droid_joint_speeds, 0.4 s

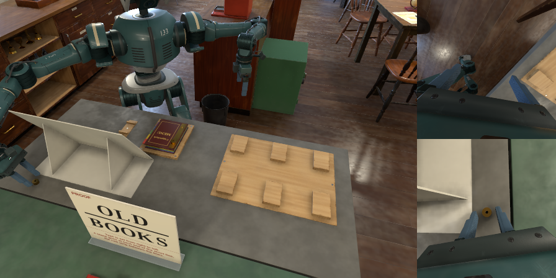R joints 75 72 -89 52 -56 76 89, 469 -553 21, 21 43 -88, 89 -45 -1, 40. L joints 82 84 -71 127 96 -100 -62, 330 349 139, -1 0 -100, 97 -26 -1, 110. Torso joints 348. Base. Camera 1318 -189 820, -69 27 -67, 35 94 1

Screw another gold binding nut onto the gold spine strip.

[-0.04, -0.02, 0.00, -0.01, 0.02, -0.04, -0.02, 0.63, 0.00, 0.00, 0.00, 0.00, 0.00, 0.00, 0.00, 0.00, 0.000, 0.000, 0.000, 0.000]
